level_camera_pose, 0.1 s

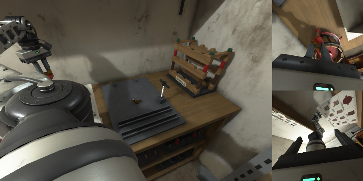R 76 250 34, -73 -11 68, -41 86 -30, 110. L -453 279 505, 0 100 1, -39 1 -92, 23. Base. Head 57 38. Camera 523, 0 61 79, 100 0 0
R519562258427489568459586470110 L387570376500600501461501408023 B500500500 E500500

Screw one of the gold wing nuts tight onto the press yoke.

L387570377500600500459500409050
